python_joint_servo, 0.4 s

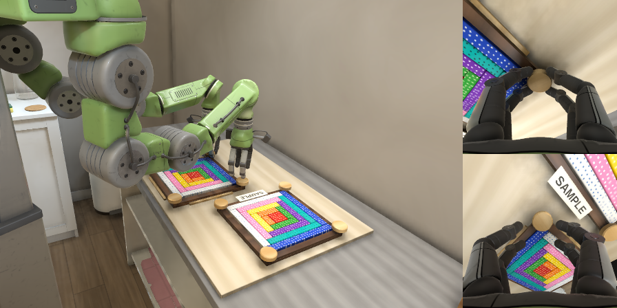R joints -1 -4 70 45 122 145 -80, 534 -190 82, 0 0 -100, -92 -38 0, 52, tips 18 -34 146, 18 34 147, -18 34 146, -18 -34 146. L joints -18 35 30 34 138 123 -2, 625 20 46, 0 -1 -100, 93 38 0, 19, tips 20 17 145, 18 -18 145, -18 -19 145, -18 18 145. Torso joints 673. Base. Camera -284 -739 594, 74 53 -42, 60 -80 5
right.servo_j([-0.018, -0.071, 1.225, 0.793, 2.126, 2.539, -1.392])
right.gripper.move(0.052)
right.move_thumb(0.018, -0.034, 0.146)
right.move_index(0.018, 0.034, 0.147)
right.move_middle(-0.018, 0.034, 0.146)
right.move_ring(-0.018, -0.034, 0.146)
left.servo_j([-0.313, 0.616, 0.526, 0.591, 2.405, 2.146, -0.043])
left.gripper.move(0.019)
left.move_thumb(0.020, 0.017, 0.145)
left.move_index(0.018, -0.018, 0.145)
left.move_middle(-0.018, -0.019, 0.145)
left.move_ring(-0.018, 0.018, 0.145)
torso.move(0.673)
base.move(0.000, 0.000, 0.000)

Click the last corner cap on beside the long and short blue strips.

right.servo_j([0.193, -0.252, 1.469, 0.765, 2.063, 2.619, -1.666])
right.gripper.move(0.060)
right.move_thumb(0.018, -0.038, 0.146)
right.move_index(0.018, 0.038, 0.147)
right.move_middle(-0.018, 0.038, 0.146)
right.move_ring(-0.018, -0.038, 0.146)
left.servo_j([-0.312, 0.609, 0.540, 0.591, 2.394, 2.163, -0.052])
left.gripper.move(0.026)
left.move_thumb(0.019, 0.021, 0.145)
left.move_index(0.018, -0.023, 0.146)
left.move_middle(-0.018, -0.023, 0.146)
left.move_ring(-0.018, 0.022, 0.145)
